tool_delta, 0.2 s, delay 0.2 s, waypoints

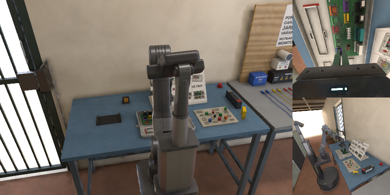R 102 864 1224, 1 100 1, -16 0 99, 4. Base. Camera 1771, -2 53 85, 100 3 0

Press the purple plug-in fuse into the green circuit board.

R607524505500501500496 B500499500
